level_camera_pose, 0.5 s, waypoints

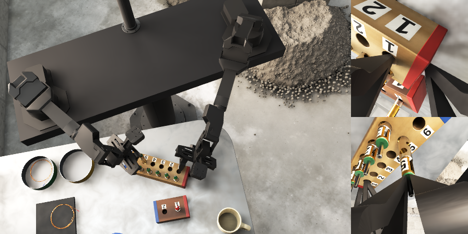R -225 1138 331, 39 89 24, -61 5 79, 4. L -66 1225 283, -47 78 -42, 88 38 -27, 36. Camera 1275, -8 92 38, 100 8 0
R444785333539589524439505579004 L483806321453578458588538473036

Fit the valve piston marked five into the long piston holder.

R445786332536589527438501579000 L483806321454578458588538473025
